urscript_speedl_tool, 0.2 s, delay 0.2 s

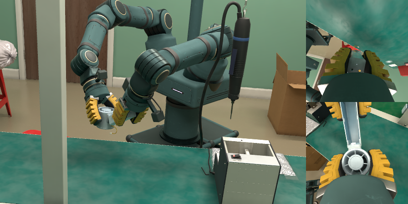R -101 506 1087, 44 65 -62, -78 -6 -62, 51. L -41 466 1010, -31 88 35, -82 -6 -56, 26. Camera 615, 3 38 93, 100 -7 0

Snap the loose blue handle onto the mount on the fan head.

speedl(in_tool([0.018, -0.003, -0.019, 0.00, 0.00, 0.00]), a=5) # right
rq_move(133) # right
speedl(in_tool([0.000, 0.000, 0.000, 0.00, 0.00, 0.00]), a=5) # left
rq_move(202) # left
